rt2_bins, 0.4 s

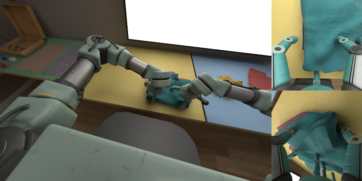R 473 -186 39, 37 2 -93, -50 85 -18, 117, tips 0 -66 147, 58 33 147, -57 33 147. L 468 -14 40, 37 2 -93, 51 -84 18, 117, tips 0 66 147, 57 -33 147, -57 -33 147. Base. Camera 96 16 542, 56 14 -81, 24 -97 0

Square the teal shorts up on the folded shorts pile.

0 122 127 129 128 128 128 36 128 127 128 130 130 128 126 129 128 132 124 128 128 128 128 117 128 113 128 109 139 128 147 139 128 128 128 128
